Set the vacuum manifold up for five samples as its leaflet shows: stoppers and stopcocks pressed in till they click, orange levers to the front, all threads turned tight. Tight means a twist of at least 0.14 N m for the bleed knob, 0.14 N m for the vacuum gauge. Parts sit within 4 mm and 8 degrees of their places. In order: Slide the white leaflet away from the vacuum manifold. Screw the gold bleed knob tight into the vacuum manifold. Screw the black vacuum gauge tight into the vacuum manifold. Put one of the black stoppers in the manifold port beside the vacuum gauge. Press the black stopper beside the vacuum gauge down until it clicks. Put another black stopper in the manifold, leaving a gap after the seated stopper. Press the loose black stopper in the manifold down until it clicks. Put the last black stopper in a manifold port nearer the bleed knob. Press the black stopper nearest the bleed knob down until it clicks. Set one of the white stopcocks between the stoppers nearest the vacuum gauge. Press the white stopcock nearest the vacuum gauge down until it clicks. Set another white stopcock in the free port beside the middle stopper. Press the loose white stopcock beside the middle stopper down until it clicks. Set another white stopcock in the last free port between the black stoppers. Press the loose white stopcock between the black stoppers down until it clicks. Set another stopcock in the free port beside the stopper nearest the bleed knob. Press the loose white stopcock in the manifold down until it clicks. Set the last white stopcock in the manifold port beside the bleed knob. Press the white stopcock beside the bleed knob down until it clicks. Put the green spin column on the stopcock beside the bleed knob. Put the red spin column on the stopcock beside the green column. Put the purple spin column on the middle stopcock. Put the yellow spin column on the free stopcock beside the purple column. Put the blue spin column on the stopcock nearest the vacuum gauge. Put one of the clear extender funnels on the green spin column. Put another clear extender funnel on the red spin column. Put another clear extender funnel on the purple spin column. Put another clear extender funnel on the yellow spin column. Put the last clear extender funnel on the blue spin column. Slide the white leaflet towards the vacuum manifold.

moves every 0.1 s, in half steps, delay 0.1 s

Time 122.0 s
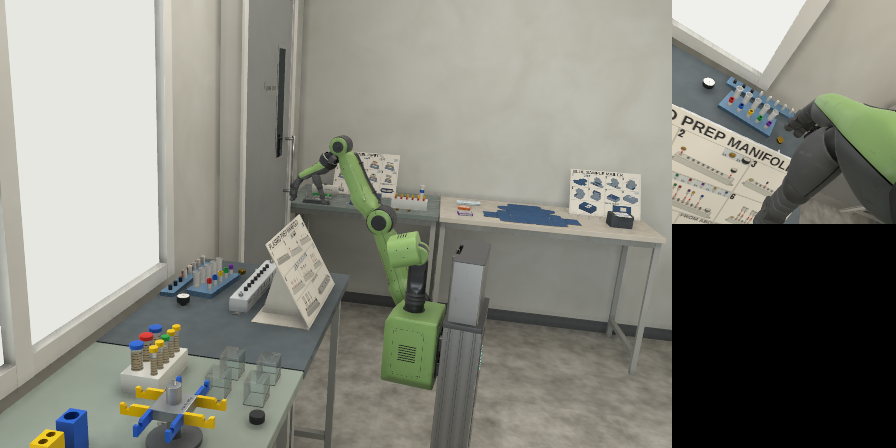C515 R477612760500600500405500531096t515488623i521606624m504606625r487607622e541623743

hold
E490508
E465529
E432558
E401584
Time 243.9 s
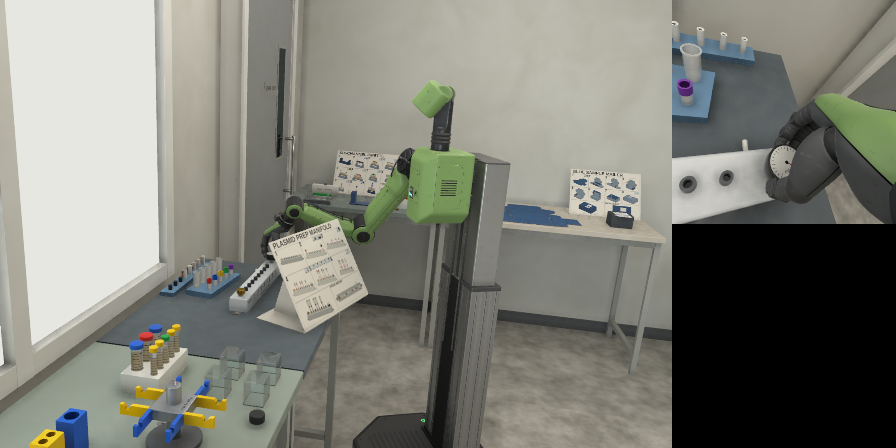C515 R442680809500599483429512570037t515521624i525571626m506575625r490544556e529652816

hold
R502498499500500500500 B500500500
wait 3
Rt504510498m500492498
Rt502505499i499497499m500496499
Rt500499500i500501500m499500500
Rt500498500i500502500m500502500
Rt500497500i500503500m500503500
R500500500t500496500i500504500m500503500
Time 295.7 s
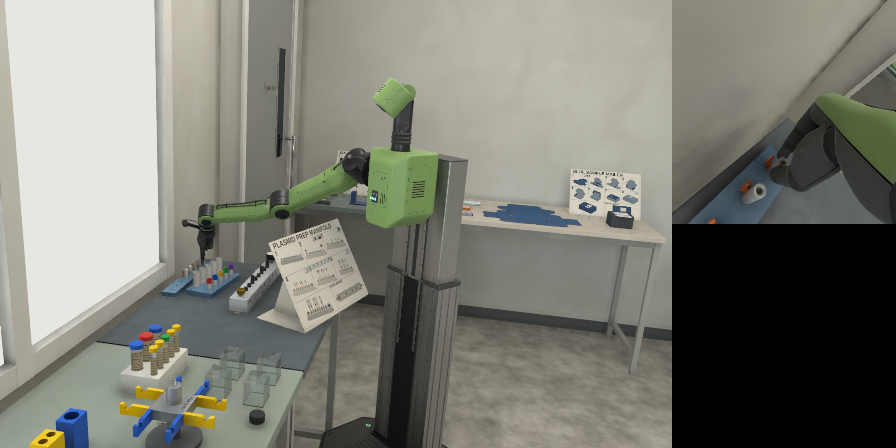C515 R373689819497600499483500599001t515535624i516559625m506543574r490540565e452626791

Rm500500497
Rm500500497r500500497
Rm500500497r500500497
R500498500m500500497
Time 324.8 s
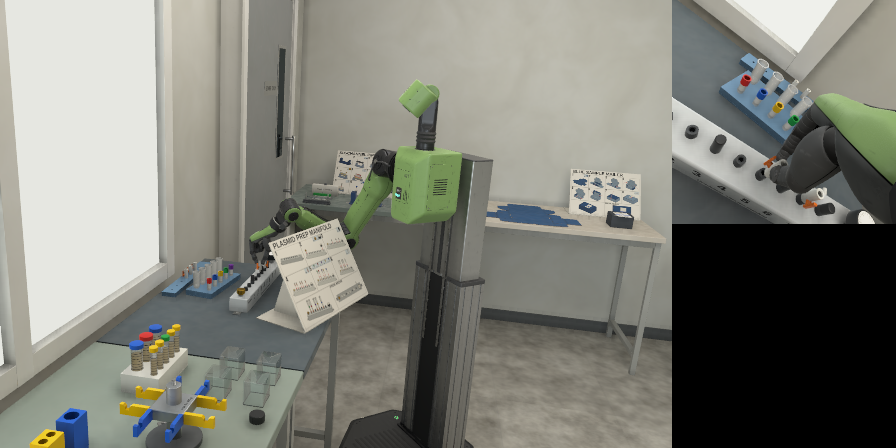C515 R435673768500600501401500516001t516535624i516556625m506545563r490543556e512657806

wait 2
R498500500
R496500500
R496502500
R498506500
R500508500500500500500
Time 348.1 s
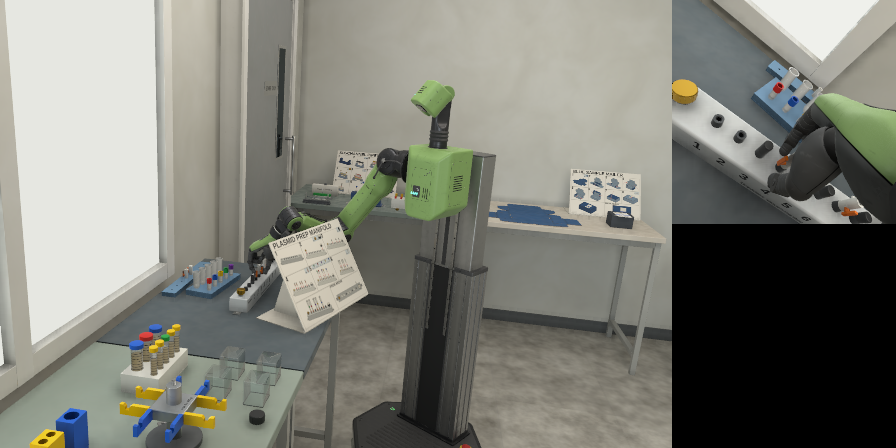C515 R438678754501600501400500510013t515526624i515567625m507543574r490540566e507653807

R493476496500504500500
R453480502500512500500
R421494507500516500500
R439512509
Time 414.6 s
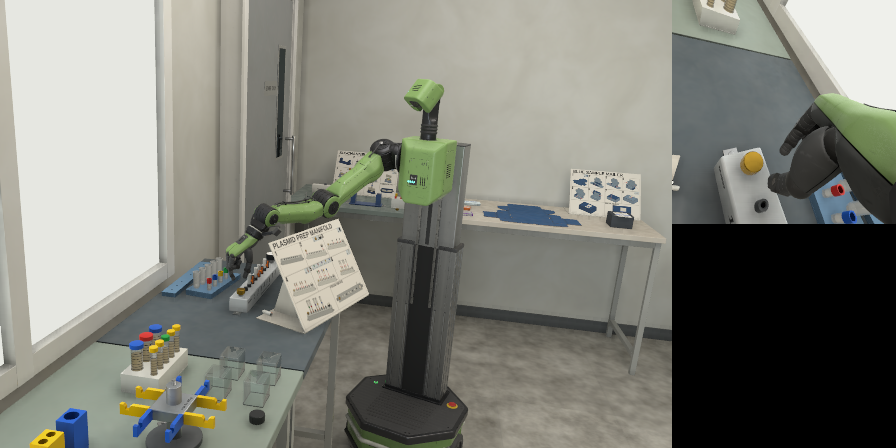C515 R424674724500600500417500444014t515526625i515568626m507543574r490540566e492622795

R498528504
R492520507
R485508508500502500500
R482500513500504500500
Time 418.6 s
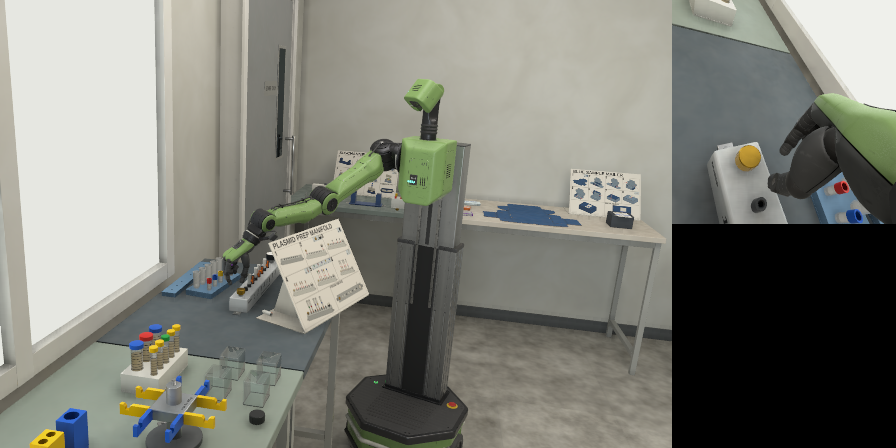C515 R420678727500600500416500446014t515526625i515568626m507543574r490540566e490620795

R496500525500508500500
R503500524500508500500
R509500521500506500500
R514500517500504500500
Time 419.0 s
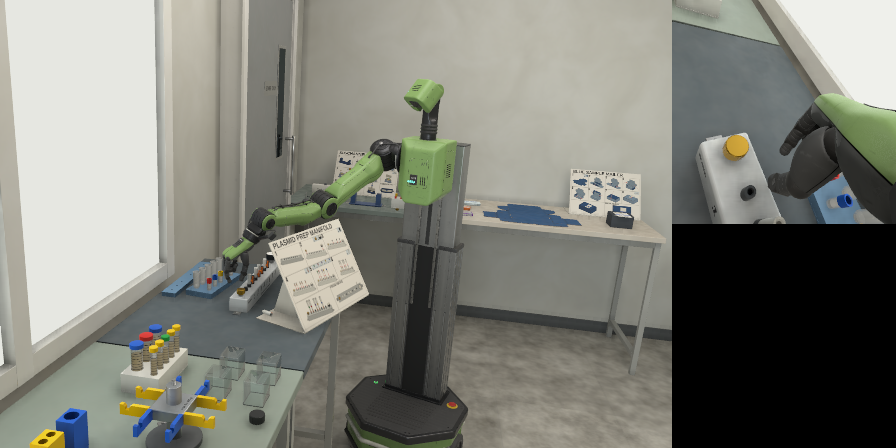C515 R420678732500600500413500451014t515526625i515568626m507543574r490540566e491627800

R516500513500504500500
R518498510
R519500506500500500500
R521500500500498500500
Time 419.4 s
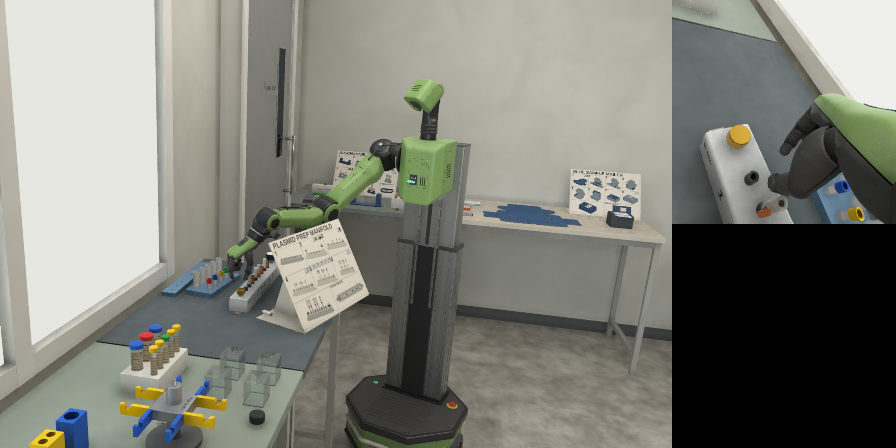C515 R424678734500600500412500452014t515526625i515568626m507543574r490540566e493632804

R519500494500496500500
R516500491500496500500
R516500488500494500500
hold
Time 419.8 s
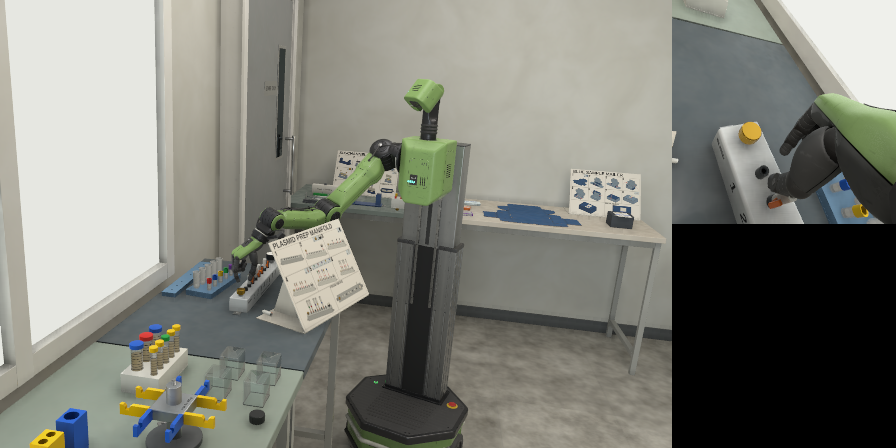C515 R428678733500600500414500449014t515526625i515568626m507543574r490540566e494634804

R504498497
R501486503500502500500
R499474506500504500500
R496472503
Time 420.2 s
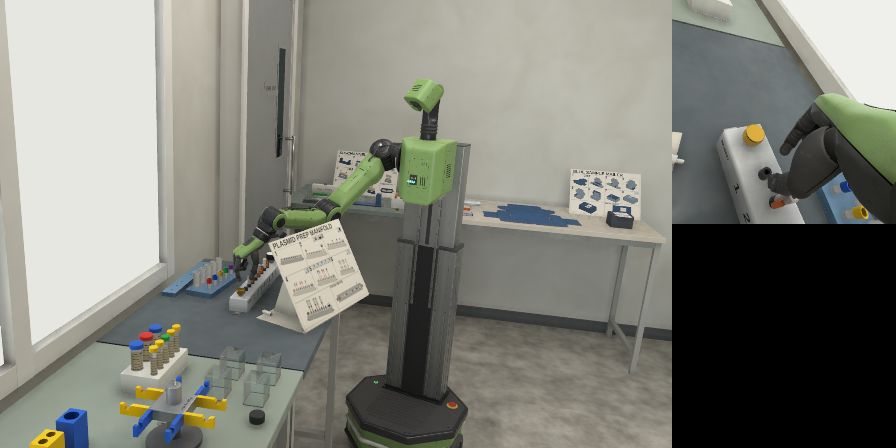C515 R428675733500600500413500450014t515526625i515568626m507543574r490540566e494634804

R492480493
R485490485500498500500
R483500481500496500500
R489502487
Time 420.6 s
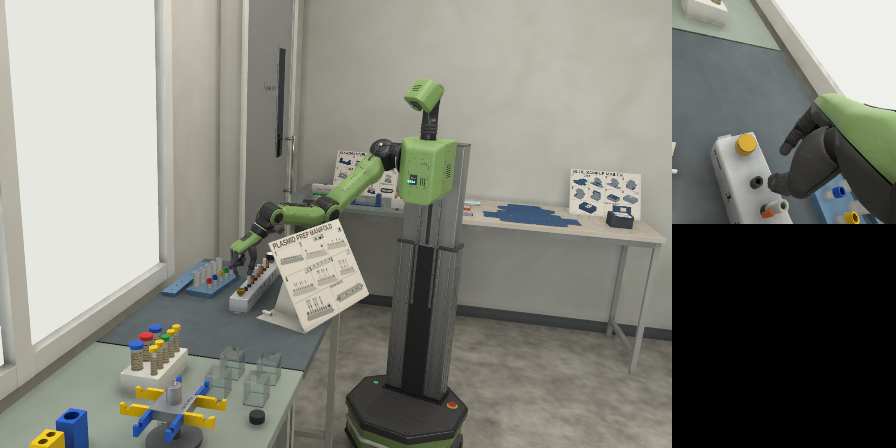C515 R425673731500600500414500449014t515526625i515568626m507543574r490540566e493630801

R496500495
hold
hold
R497498480500494500500
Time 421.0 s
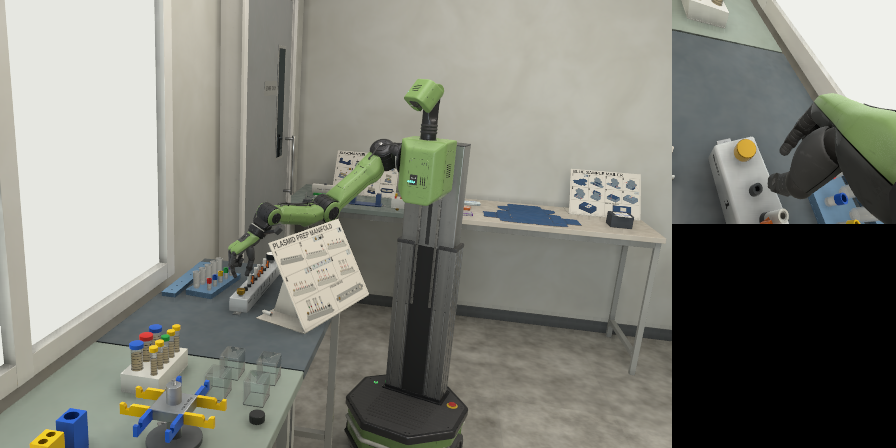C515 R425673730500600500414500449014t515526625i515568626m507543574r490540566e492629800

R495498463500490500500
R498502467500492500500
R499514486500494500500
R501522498
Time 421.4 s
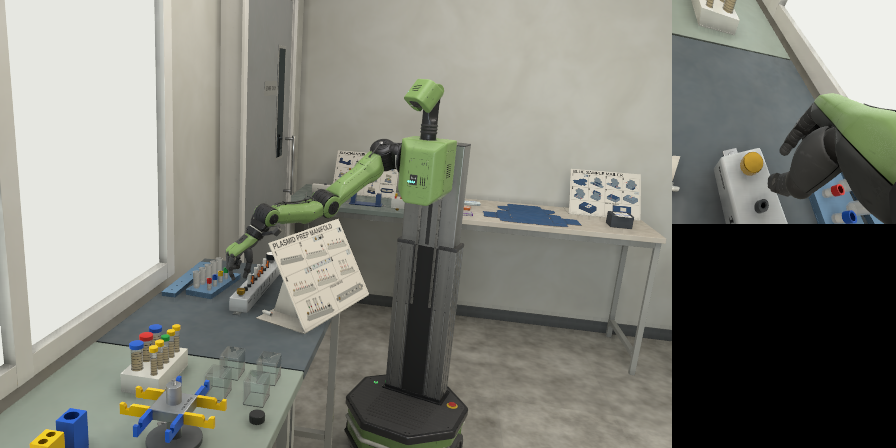C515 R424674724500600500417500444014t515526625i515568626m507543574r490540566e492622795

R500528504
R492520507500502500500
R484508509
R480500512500504500500
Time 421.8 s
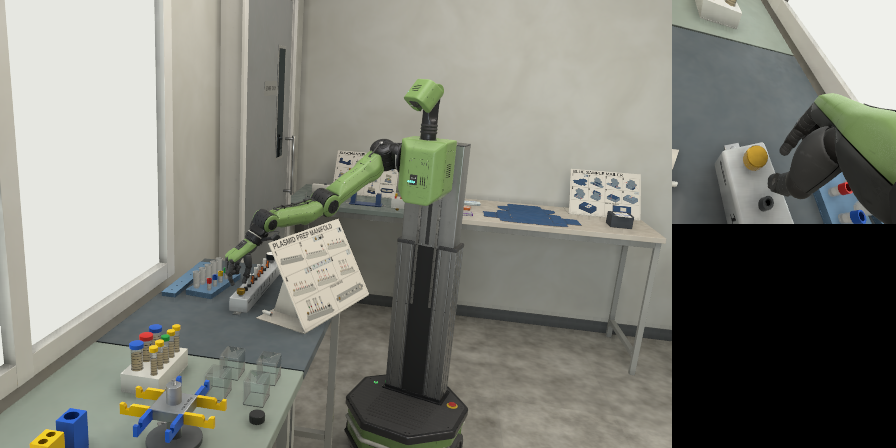C515 R422678726500600500417500444014t515526625i515568626m507543574r490540566e491621794

R483500518500506500500
R488500523500508500500
R496500525500508500500
R504500523500508500500
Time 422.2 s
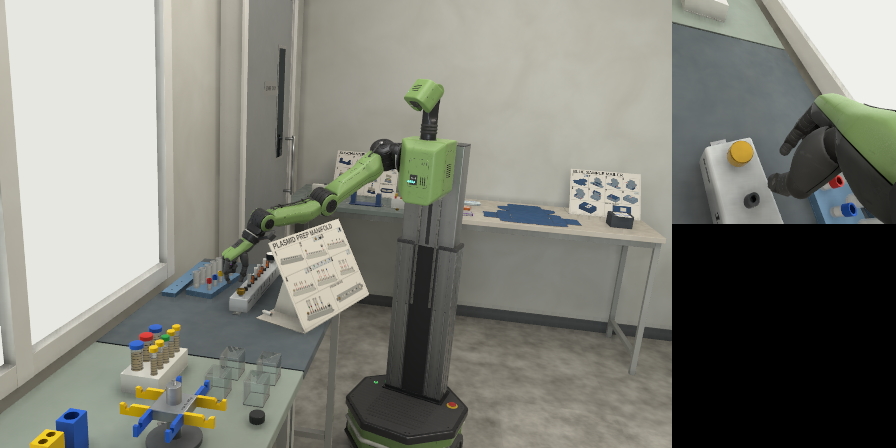C515 R420678730500600500414500449014t515526625i515568626m507543574r490540566e490623797

R509500521500506500500
R513500518500504500500
R516500513500504500500
R518500510
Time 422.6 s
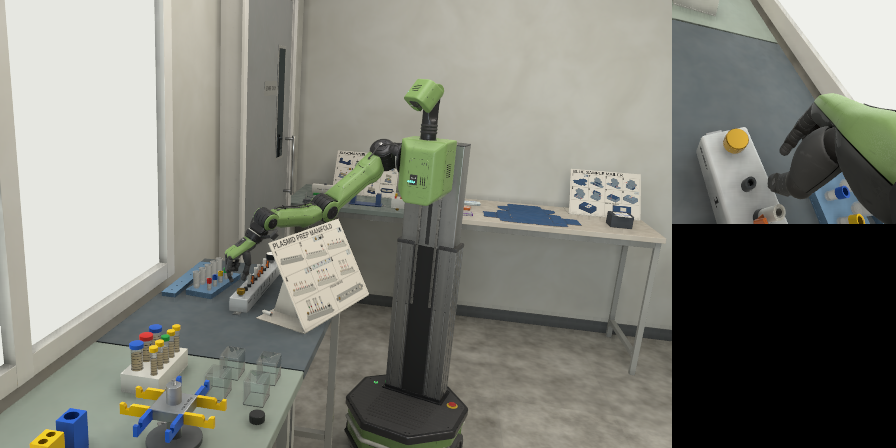C515 R422678734500600500412500452014t515526625i515568626m507543574r490540566e492630802

R519498503
R521500500500498500500
R519500494500496500500
R518502492500496500500
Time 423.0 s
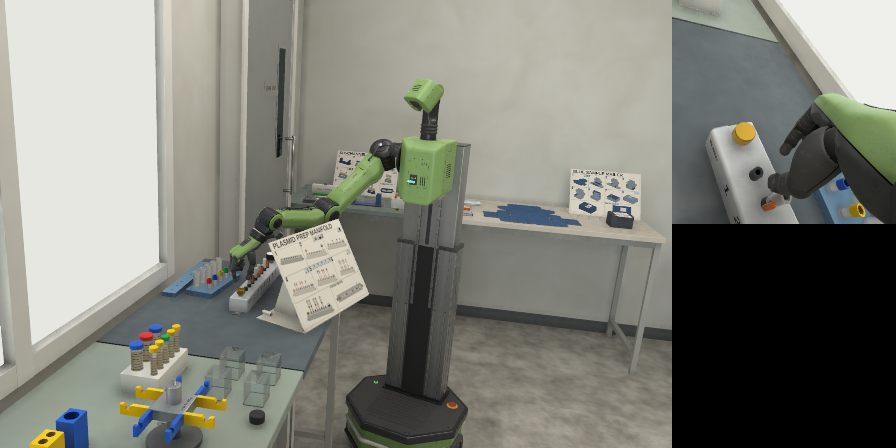C515 R426678734500600500413500451014t515526625i515568626m507543574r490540566e493634804

R516500488500496500500
R509500491500496500500
R502496496
R501484503500502500500
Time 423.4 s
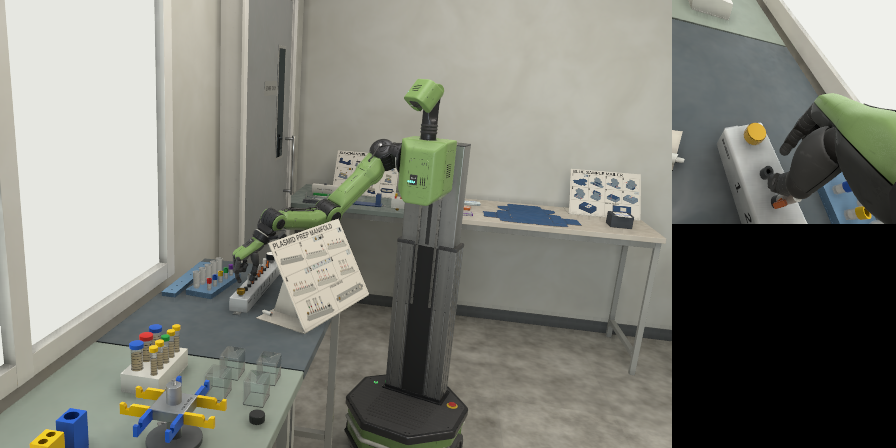C515 R428678733500600500414500449014t515526625i515568626m507543574r490540566e494634804

R499474506
R496474503
R492480493
R485490485
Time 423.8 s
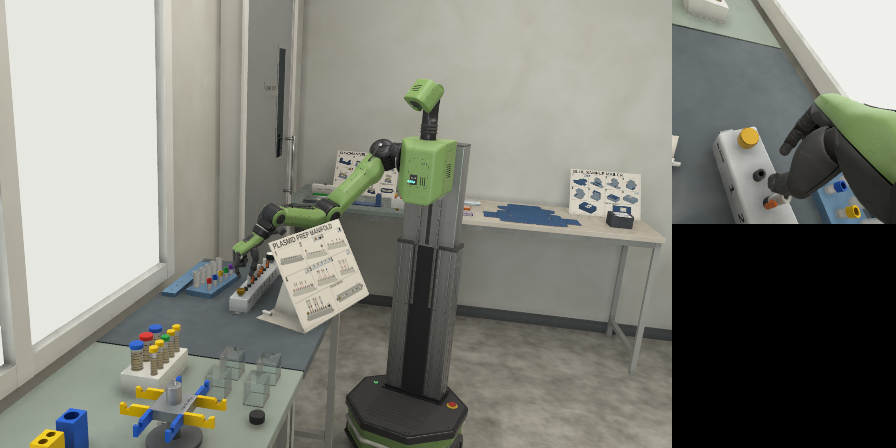C515 R427673733500600500413500450014t515526625i515568626m507543574r490540566e493633803

R483500481500498500500
R489502487
R496500495500498500500
hold
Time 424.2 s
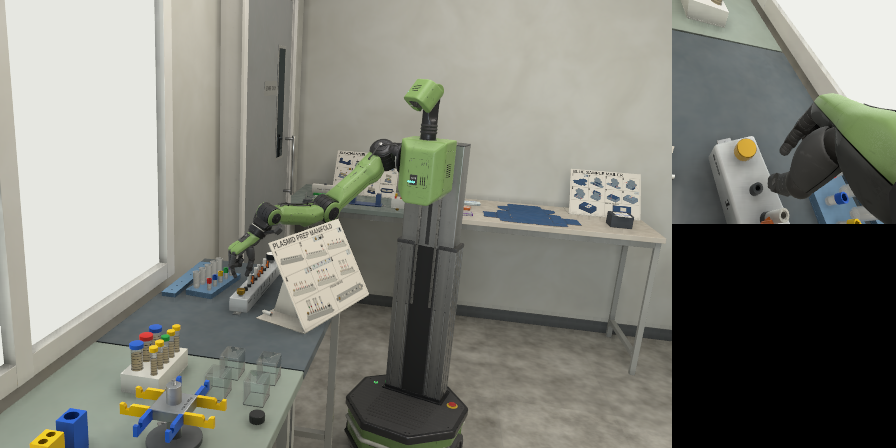C515 R425673730500600500414500449014t515526625i515568626m507543574r490540566e492629800

hold
Rt504502500i500503500m500500501
Rt528515497i499522500m499502517r500499506
Rt547534485i504549491m497526544r499506531
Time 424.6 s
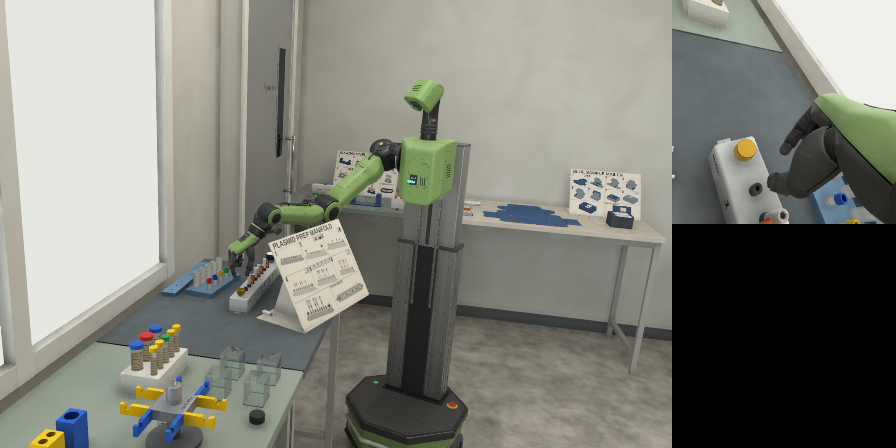C515 R425673730500600500414500449014t523530625i515574626m506543578r490540568e492629800

Rt546551468i508562478m495578544r495546553
Rt520558457i511550473m499606508r494598528
Rt495548462i508526481r494591503
Rt488527478i505511490
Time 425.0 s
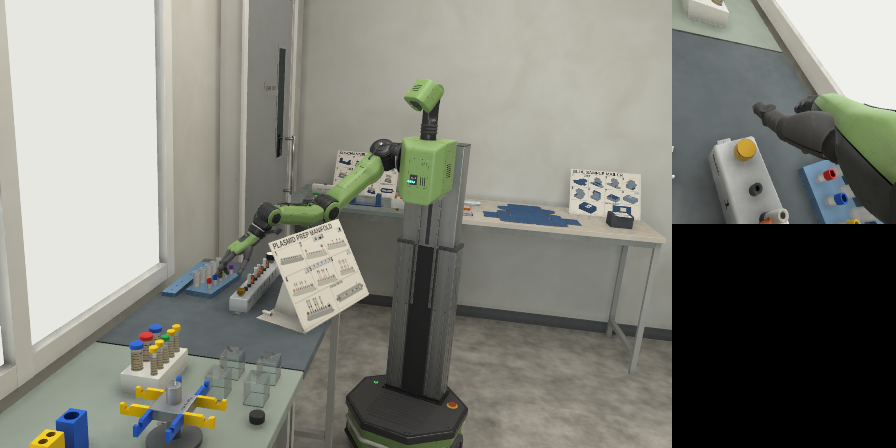C515 R425673730500600500414500449033t568593581i525639601m503644611r484625613e492629800

Rt492508495i502502498m501506494r499513491
Rt496496507i502494506m500480513r500493505
Rt493488514i502483515m500424519r503447517
Rt484482516i502478517m501395482r506406490
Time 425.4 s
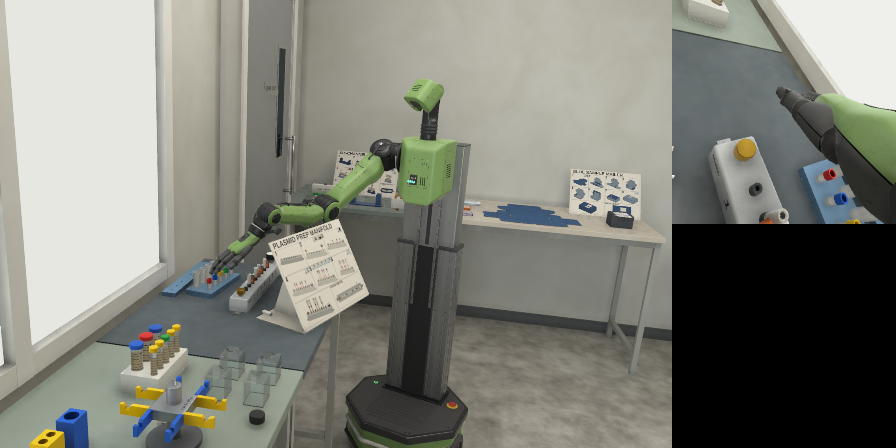C515 R425673730500600500414500449016t556597582i528635606m504623621r484621615e492629800

Rt477482512i501477515m501417446r506414450
Rt481488506r504456439
Rt489495502i500491504
Rt497497502m500500493
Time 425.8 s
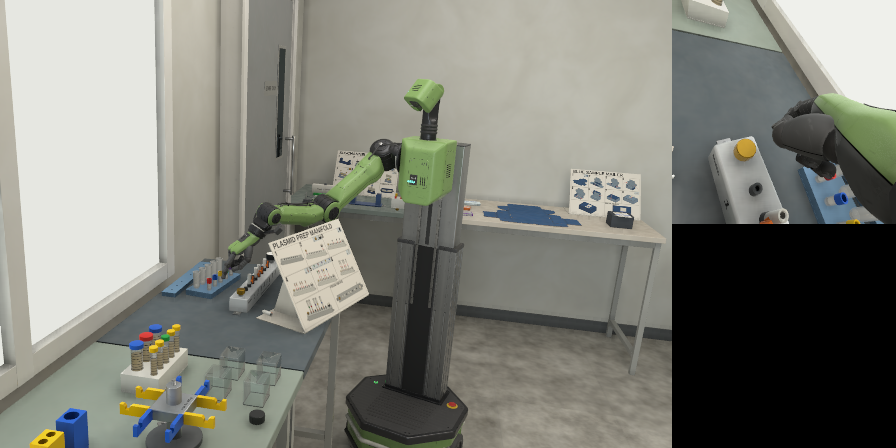C515 R425673730500600500414500449000t533580594i529612621m505540569r490537561e492629800

Rt500498501i500498501m500500495
R490494510500504500500t501498500r500500499
R473480529500514500500
R456468547498522499500
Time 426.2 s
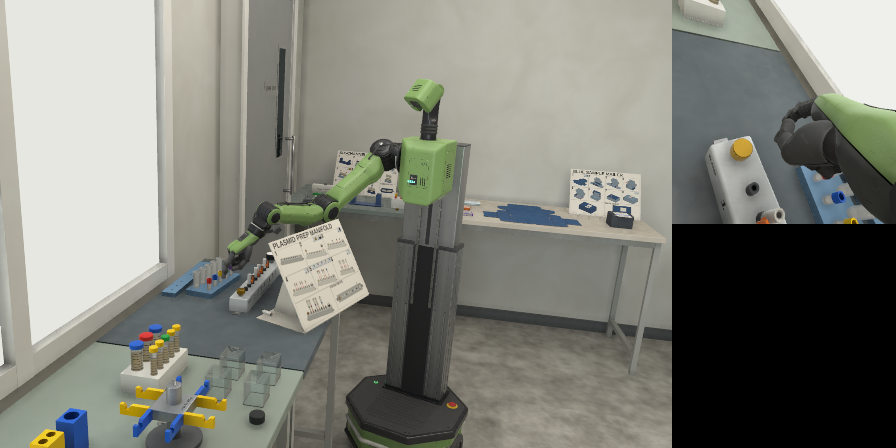C515 R422671733500600500412500453000t533578595i529610621m505540564r490538559e491629801

R445458559496530498500
R440456565495534497500
R440456565494536499500
R439454567492536498500
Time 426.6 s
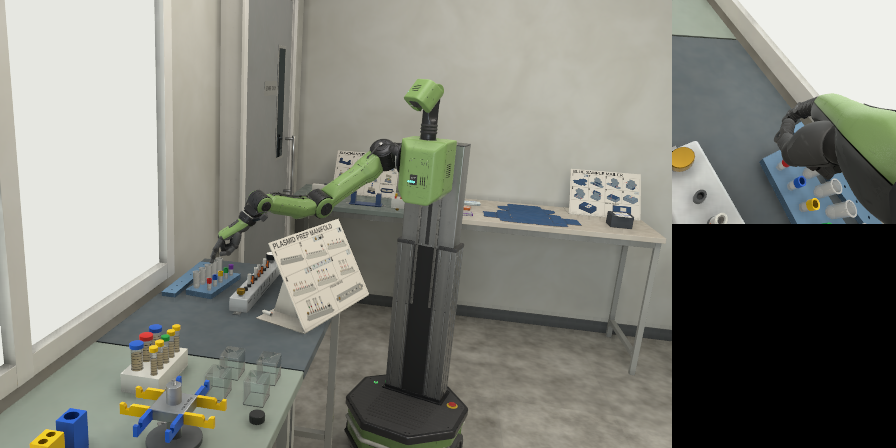C515 R410662746501600496403500475000t533578594i529610622m505540564r490538559e484625807

R439452567492536498500
R437454570494534499500
R435452574493532501500
R436452572495528502500
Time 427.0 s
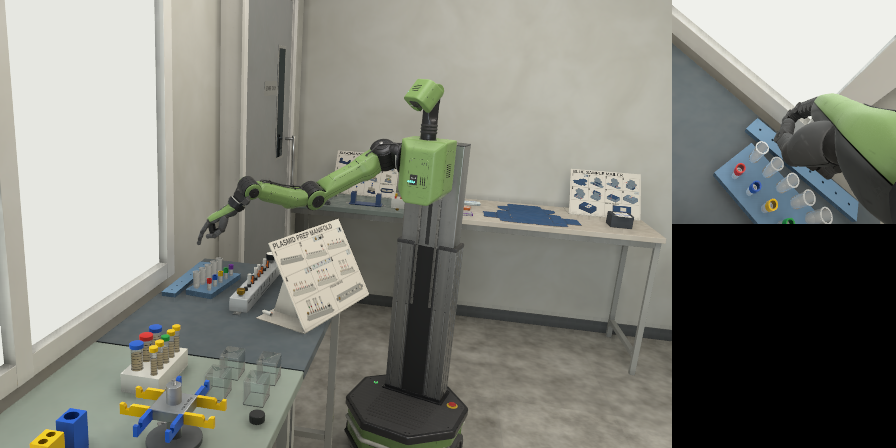C515 R396652760500599490400500500000t533578594i529610622m505540564r490538559e477618812

R440456568497520501500
R460468549498512499500
R483484523500506500500
hold
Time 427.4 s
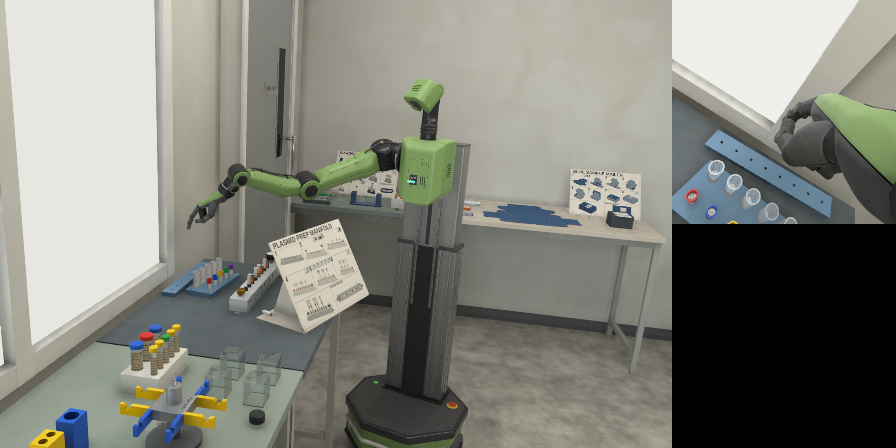C515 R387645770499599488401501511000t533578594i529610622m505540564r490538559e473610815

hold
hold
hold
hold
R500500500 B500500506
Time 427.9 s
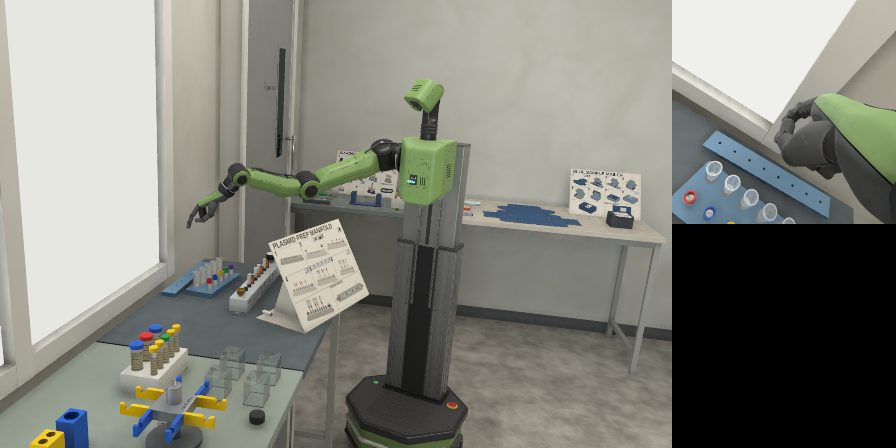C515 R387645770499599488401500511000t533578594i529610622m505540564r490538559e473611815

B500500516
B500500529
R503500495 B500500540
B500500550
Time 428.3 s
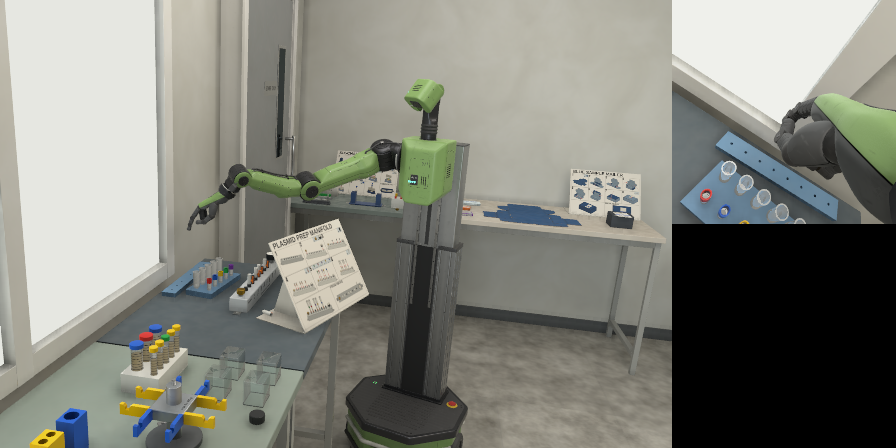C515 R391645759500599488400500505000t533578594i529610622m505540564r490538559e475611806

B500500559
R502500497500500500500 B500500566
B500500572
B500500576
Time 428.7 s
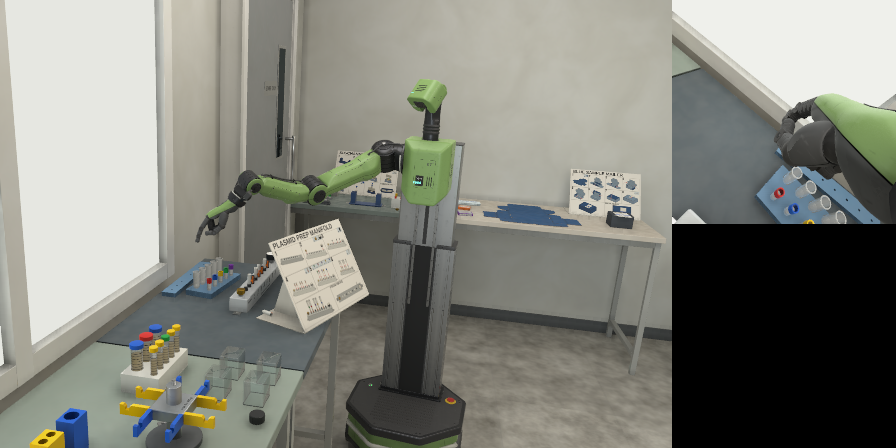C515 R410646723502599488401501487000t533578594i529610622m505540564r490538559e484611784

R503498500 B500500579
R503498500 B500500579
B500500579
B500500576
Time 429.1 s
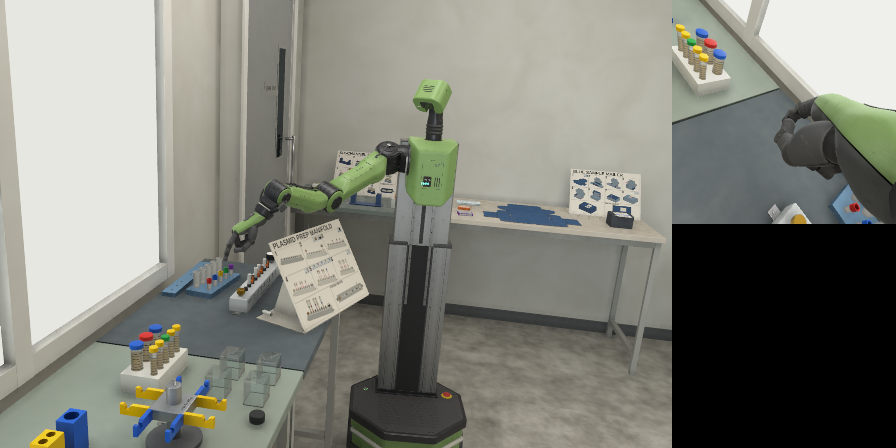C515 R443645684505599489407500464000t533578594i529610622m505540564r490538559e501611760

B500500571
B500500565
B500500558
R498498501 B500500549
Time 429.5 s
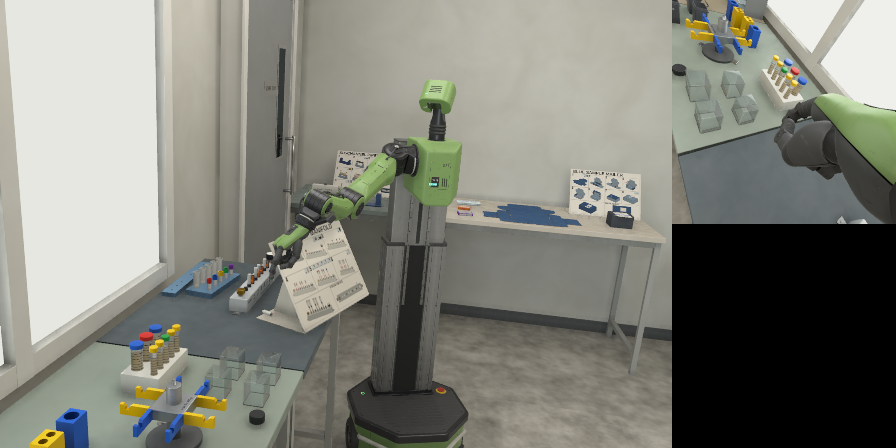C515 R479645656507599490416500446000t533578594i529610622m505540564r490538559e518611744

B500500538
R496500501 B500500527
B500500515
R496500501 B501500505
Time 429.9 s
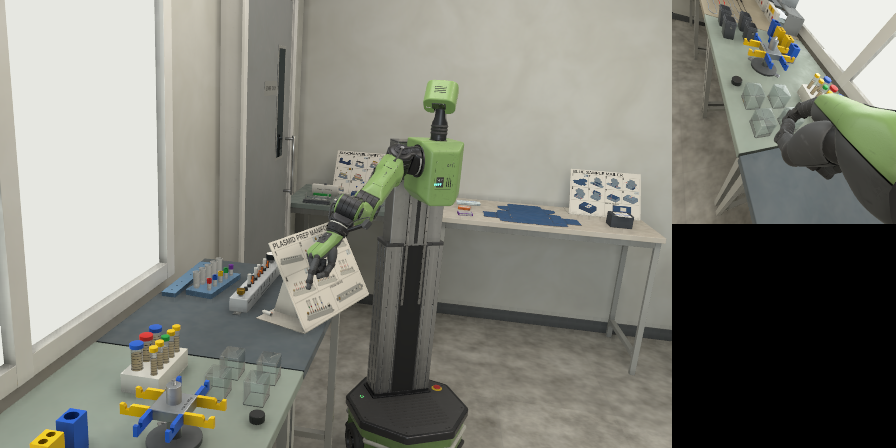C515 R498645645507599491422500437000t533578594i529610622m505540564r490538559e527611737

B504500499
B510500496
R501500498 B517500493
B523500491
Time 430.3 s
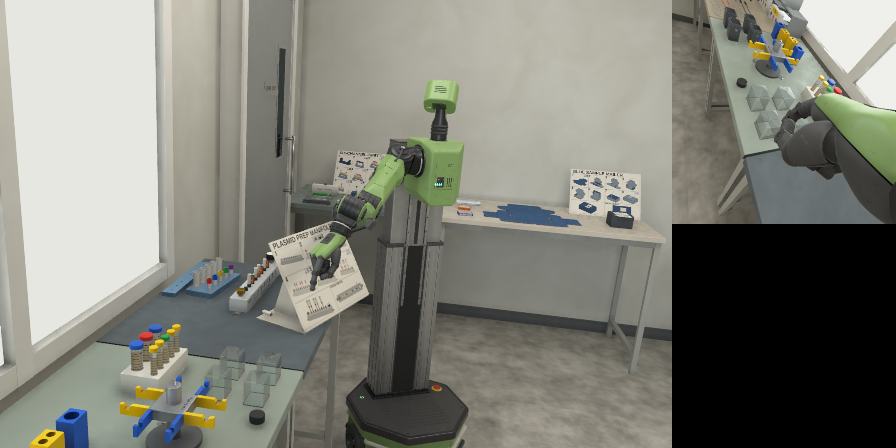C515 R498645644508599491422500438000t533578594i529610622m505540564r490538559e527611734

B529500489
B534500488
B539499486
B544499484
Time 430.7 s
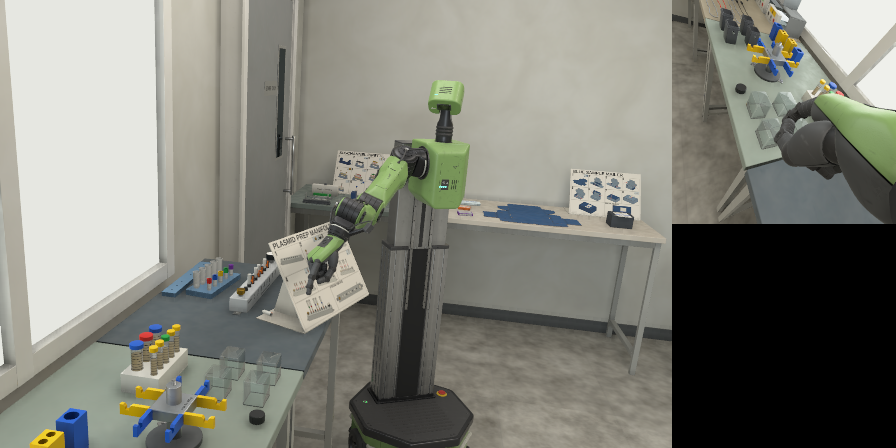C515 R496645634507599491420500440000t533578594i529610622m505540564r490538559e528611723

B549499483
B554499483
B558499480
B562499479
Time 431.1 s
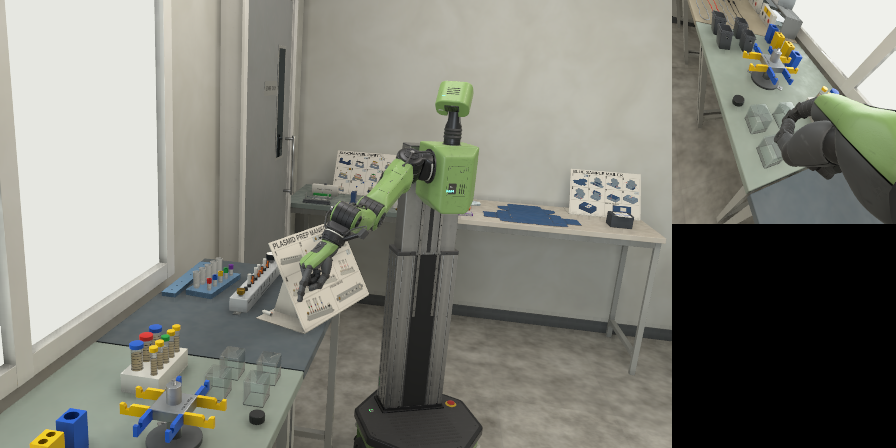C515 R491645619507599490417500444000t533578594i529610622m505540564r490538559e528611705

R498500501 B565499477
R498500501 B568498476
B570498475
R500502500500500500500 B572498476
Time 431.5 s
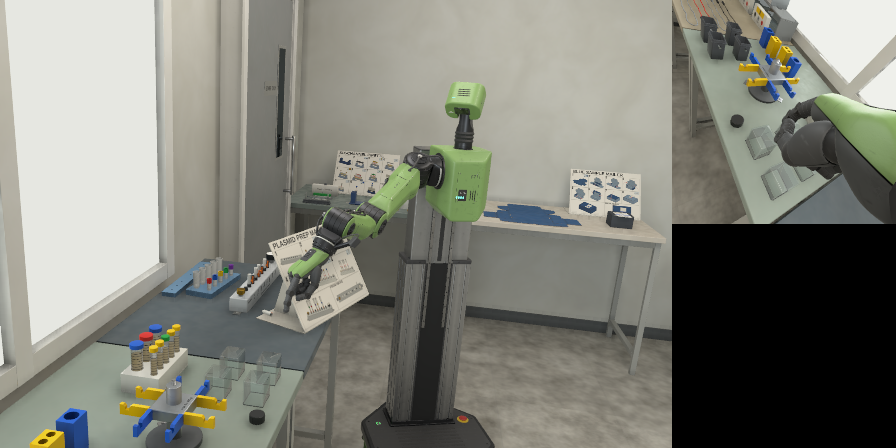C515 R483645599506599490413500451000t533578594i529610622m505540564r490538559e526611683

R500500500 B574498476
B574498475
B575498475
B575498475
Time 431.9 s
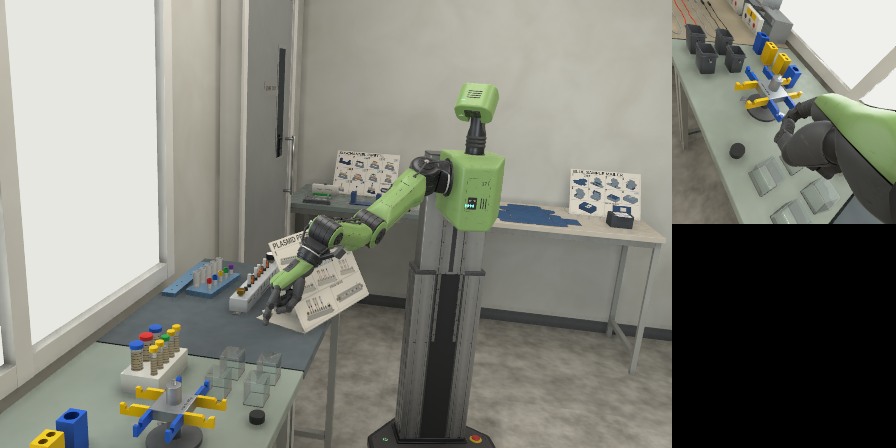C515 R473645577505599490410500457000t533578594i529610622m505540564r490538559e523611657

B574498475
B572498475
B571498476
B569498477
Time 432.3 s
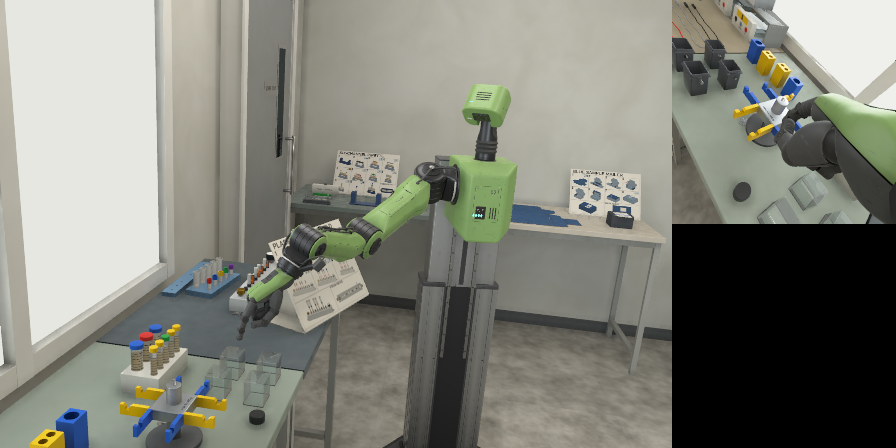C515 R462645557504599489406500465000t533578594i529610622m505540564r490538559e517611633

B566498478
B563499479
B560499480
B556499480
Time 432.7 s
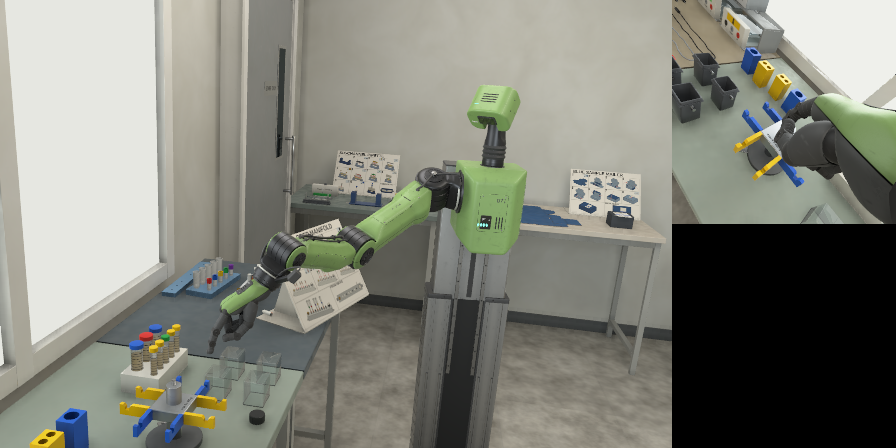C515 R449645537504599489404500471000t533578594i529610622m505540564r490538559e511611612

B552499481
R501498502 B547499484
B542499486
B537499488
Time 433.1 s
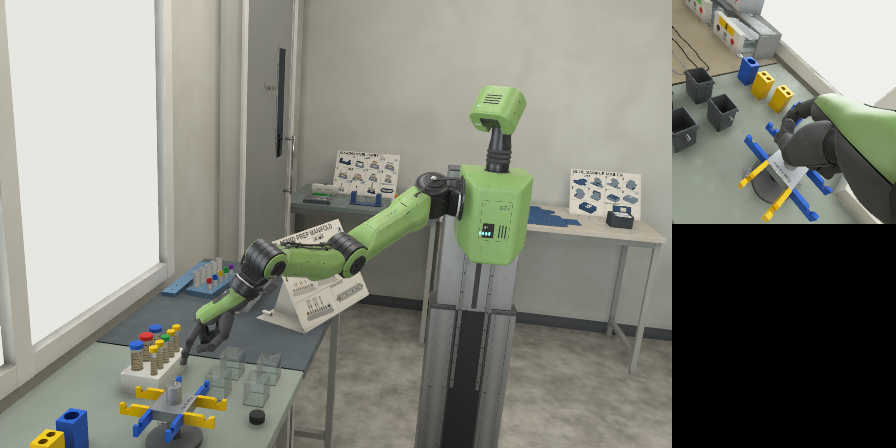C515 R441646527503599489403500476000t533578594i529610622m505540564r490538559e505611597

B531499490
B525500492
B520500495
B514500495
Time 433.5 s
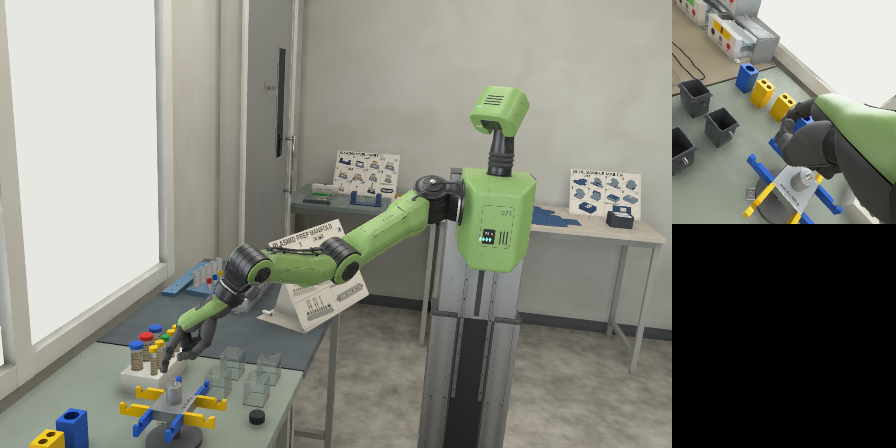C515 R435646519503599489402500479000t533578594i529610622m505540564r490538559e502611587

B507500496
hold
hold
hold
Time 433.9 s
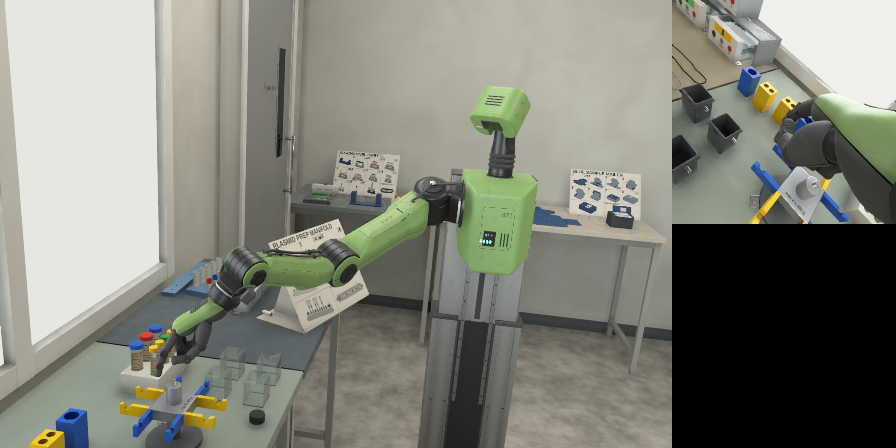C515 R434645517503599489402500479000t533578594i529610622m505540564r490538559e502611586

hold
hold
hold
hold
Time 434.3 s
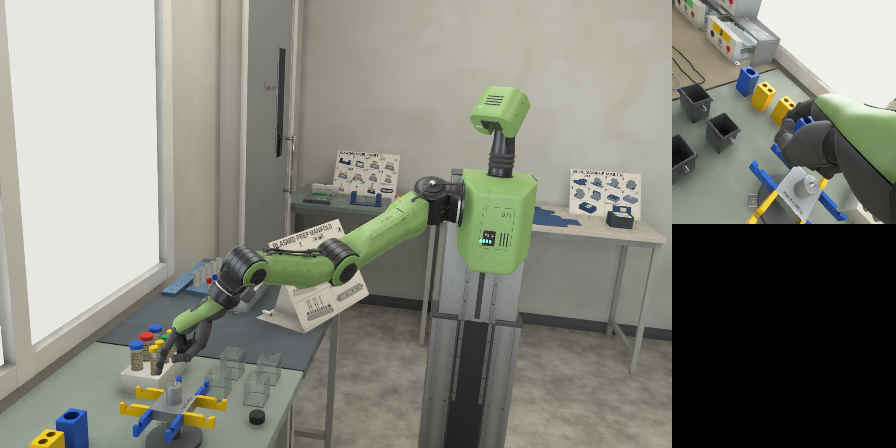C515 R434645517503599489402500479000t533578594i529610622m505540564r490538559e502611586

hold
hold
hold
B502500499
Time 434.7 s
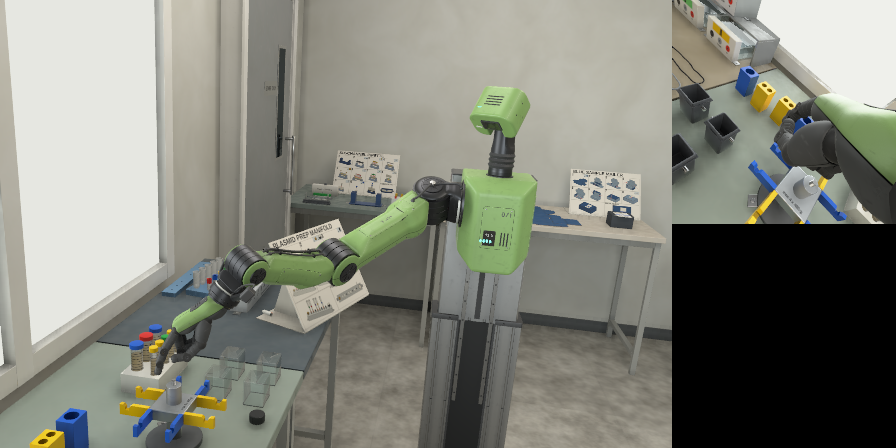C515 R434645517503599489402500480000t533578594i529610622m505540564r490538559e502611587

B508500495
B517500489
B526500483
B535499478
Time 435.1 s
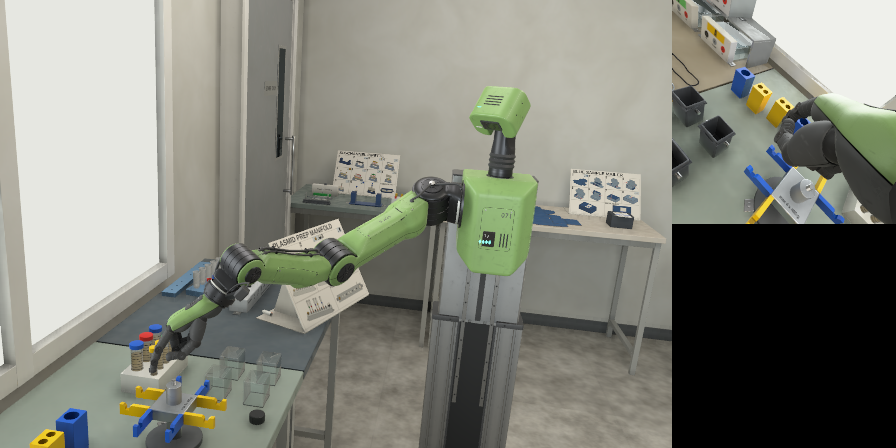C515 R429645517502599488402500483000t533578594i529610622m505540564r490538559e499611584

R497504497 B544499472
B551499468
B558498463
B562498458
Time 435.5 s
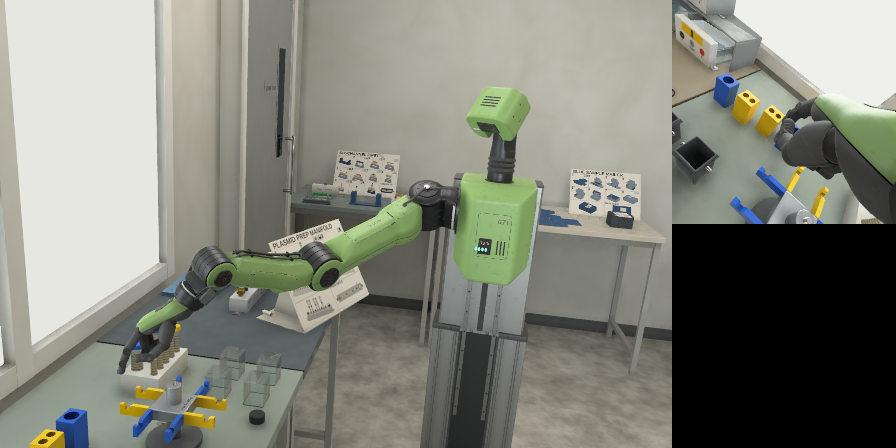C515 R413645514501599488400500492000t533578594i529610622m505540564r490538559e488611574

B566497457
B569497455
R499500502 B570497454
B570497455
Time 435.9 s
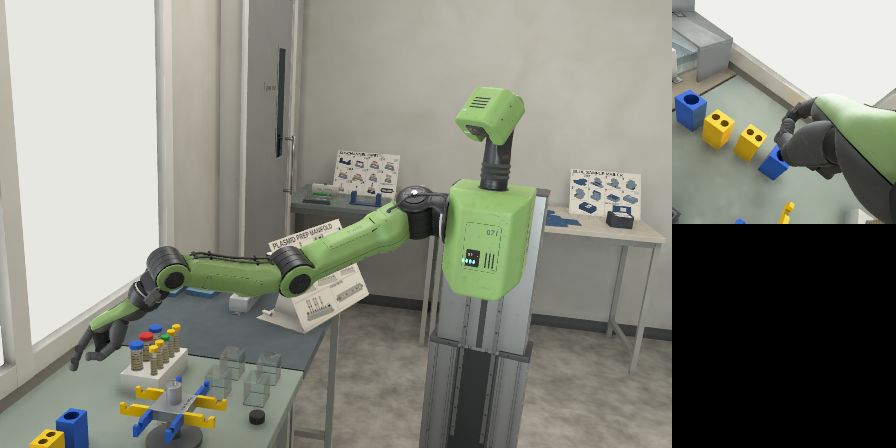C515 R389645513499599488400500506000t533578594i529610622m505540564r490538559e473611562

B569497456
B566497457
B561498460
B555498464
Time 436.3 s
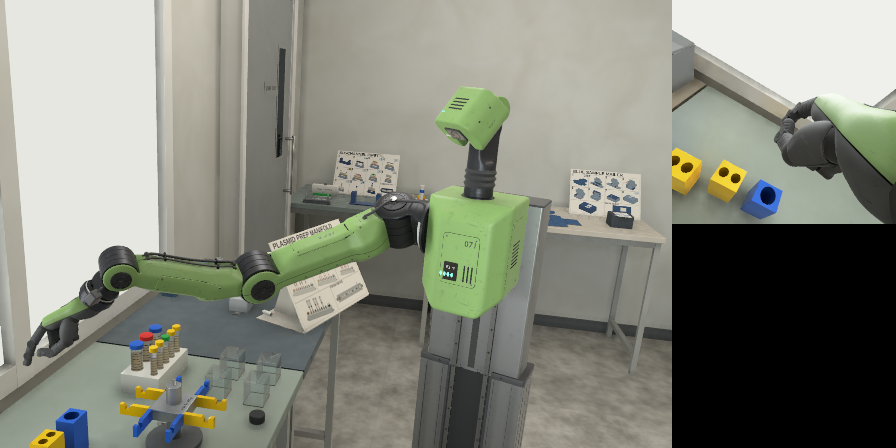C515 R367646515498599489402500519000t533578594i529610622m505540564r490538559e456611553

B549498468
B542499472
R502498501 B534499479
B525499484
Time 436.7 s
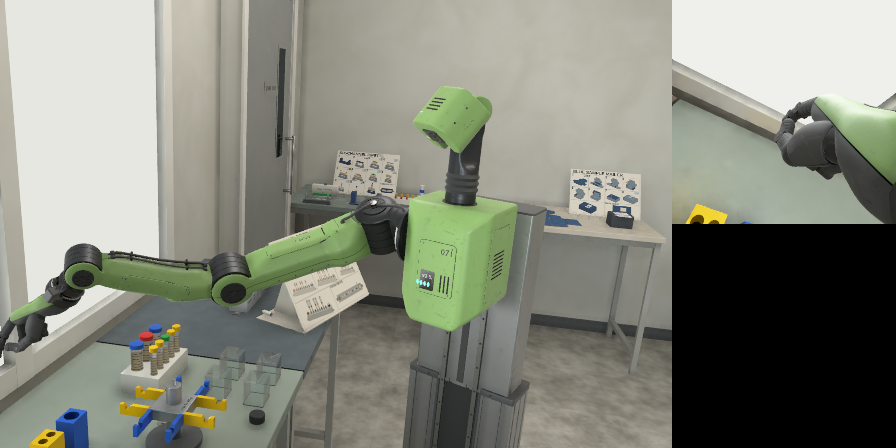C515 R353646517497599489404500527000t533578594i529610622m505540564r490538559e445611547

R504496499 B516499489
hold
R504496501 B498500492
B492500479
